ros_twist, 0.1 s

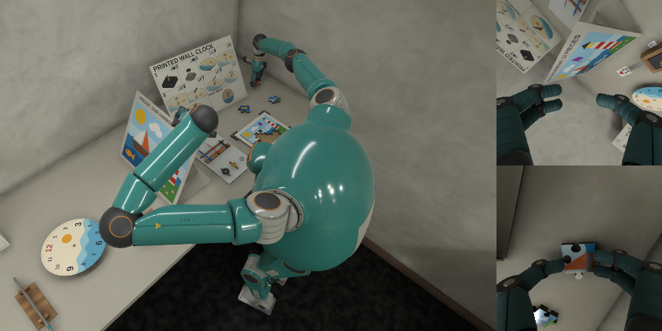R 488 -648 13, 2 -2 -100, 14 -99 3, 37, tips 0 -28 129, 12 26 130, -12 26 130. L 405 101 350, 61 -22 -76, -26 85 -46, 45, tips 0 31 130, 12 -31 131, -12 -31 131. Base. Camera -60 604 1077, 24 -56 -80, -88 -47 7

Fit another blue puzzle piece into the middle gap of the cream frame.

right_twist: {linear: {x: -0.019, y: 0.033, z: 0.068}, angular: {x: -0.10, y: -0.20, z: -0.22}}
right_gripper: {position: 0.023}
right_thumb: {thumb_x: 0.000, thumb_y: 0.012, thumb_z: -0.003}
right_index: {index_x: 0.000, index_y: 0.000, index_z: 0.000}
right_middle: {middle_x: 0.000, middle_y: -0.009, middle_z: 0.000}
left_twist: {linear: {x: 0.000, y: 0.000, z: 0.000}, angular: {x: 0.00, y: 0.00, z: 0.00}}
left_gripper: {position: 0.045}
left_thumb: {thumb_x: 0.000, thumb_y: 0.000, thumb_z: 0.000}
left_index: {index_x: 0.000, index_y: 0.000, index_z: 0.000}
left_middle: {middle_x: 0.000, middle_y: 0.000, middle_z: 0.000}
cmd_vel: {linear: {x: 0.000, y: 0.000}, angular: {z: 0.00}}
